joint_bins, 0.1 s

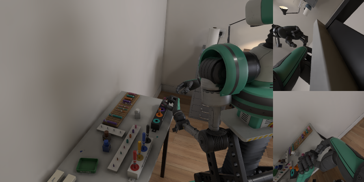R joints 32 14 -44 71 84 -47 31, 472 106 104, -42 86 -30, 87 29 -40, 26, tips 15 27 124, 24 67 125, 6 68 125, -10 40 67, -21 39 60. L joints -16 -1 -5 83 6 41 -106, 455 226 83, 74 61 30, -62 78 -6, 5, tips 17 -31 106, 21 -59 108, 6 -45 63, -10 -43 56, -22 -42 51. Torso joints 324. Base. Camera -564 687 840, 81 -23 -54, -27 -96 0

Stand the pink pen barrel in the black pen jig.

128 128 128 128 128 128 128 68 128 128 128 128 128 128 128 128 128 128 128 128 128 128 128 128 128 128 128 128 128 128 48 128 132 129 127 123 128 128 128 130 128 129 130 127 128 130 128 128 128 128
